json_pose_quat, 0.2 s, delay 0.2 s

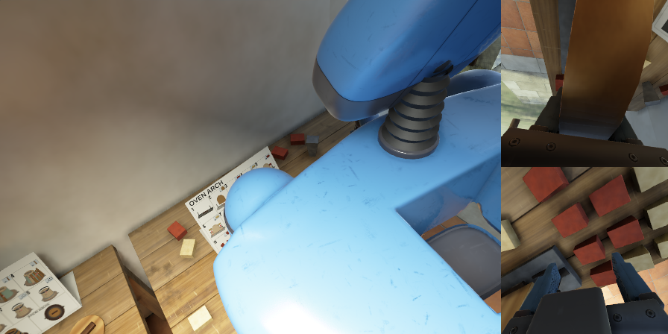R 511 -373 181, 0 0 -100, -17 -99 0, 78. L 377 -81 230, 17 -57 -80, 98 17 9, 49. Base. Camera -191 292 1194, 65 -16 -74, -41 -90 -16
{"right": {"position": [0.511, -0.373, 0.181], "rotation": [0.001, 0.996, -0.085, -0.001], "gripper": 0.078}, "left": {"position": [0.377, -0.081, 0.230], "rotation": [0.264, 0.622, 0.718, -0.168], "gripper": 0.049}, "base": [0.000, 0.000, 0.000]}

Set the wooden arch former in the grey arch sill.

{"left": {"position": [0.394, -0.077, 0.225], "rotation": [0.237, 0.613, 0.727, -0.199], "gripper": 0.032}}
